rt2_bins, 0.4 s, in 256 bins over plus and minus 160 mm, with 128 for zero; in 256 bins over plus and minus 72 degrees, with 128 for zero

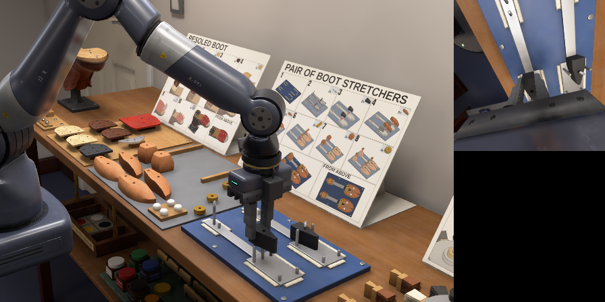R 384 -398 66, -1 0 -100, 100 -6 -1, 24. Base. Camera -248 -1079 577, 59 72 -36, 78 -63 2

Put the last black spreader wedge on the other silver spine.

0 128 128 111 128 128 128 253 128 128 128
